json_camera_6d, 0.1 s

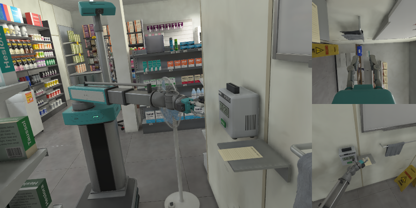R 171 23 788, 49 20 -85, -10 -95 -28, 26. Camera 1436, -11 -96 -27
{"arm": {"position": [0.171, 0.023, 0.788], "rotation": [0.867, -0.227, 0.443, -0.105, -0.953, -0.284], "gripper": 0.026}}

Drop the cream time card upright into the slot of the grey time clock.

{"arm": {"position": [0.173, 0.044, 0.793], "rotation": [0.867, -0.227, 0.443, -0.112, -0.956, -0.270], "gripper": 0.026}}
